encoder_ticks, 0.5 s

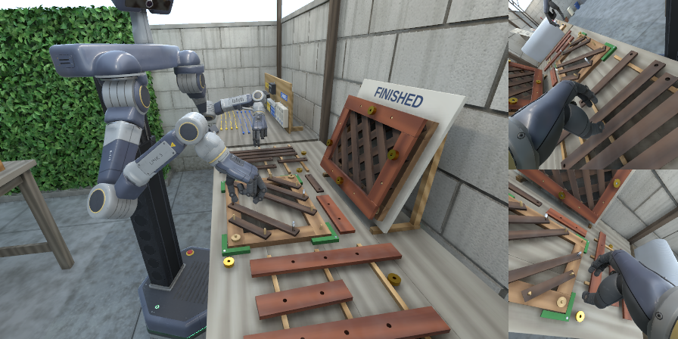R joints 77 38 -66 118 43 -88 3, 438 -285 172, 0 1 -100, 99 17 0, 41, tips 15 19 125, 24 74 125, 6 75 125, -10 40 66, -22 39 59. L joints 96 52 -81 95 90 -96 -83, 337 352 106, 1 -1 -100, -16 99 -1, 40, tips 15 -19 125, 23 -74 125, 6 -74 125, -10 -40 66, -21 -39 59. Torso joints 633. Base. Camera 599 -843 536, -21 88 -43, 98 21 -4
2929,2482,1291,3388,2532,1042,2082,41,15,19,125,24,74,125,6,75,125,-10,40,66,-22,39,59,3140,2645,1130,3124,3076,950,1102,40,15,-19,125,23,-74,125,6,-74,125,-10,-40,66,-21,-39,59,633,0,0,2048

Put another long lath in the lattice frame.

2929,2483,1292,3387,2532,1042,2082,41,15,20,125,24,74,125,6,74,126,-10,41,66,-21,39,59,3203,2691,1178,2959,3090,917,989,40,15,-20,125,24,-73,125,6,-74,125,-10,-40,66,-22,-39,59,633,0,0,2048
